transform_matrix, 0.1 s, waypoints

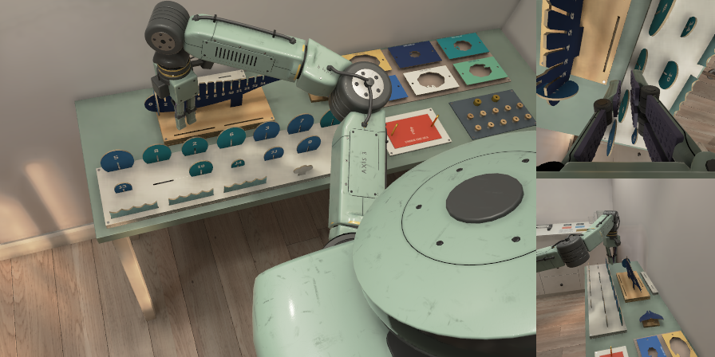R 724 155 117, -2 -5 -100, -95 -31 3, 12. Base. Camera 48 266 971, 47 -24 -85, -31 -94 9
matrix: 0.316 -0.949 -0.020 0.724 -0.948 -0.315 -0.048 0.155 0.039 0.034 -0.999 0.117; gripper: 0.012
base: 0.000 0.000 0.000

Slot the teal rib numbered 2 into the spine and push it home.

matrix: 0.002 -1.000 -0.002 0.701 -1.000 -0.002 0.000 0.137 0.000 0.002 -1.000 0.077
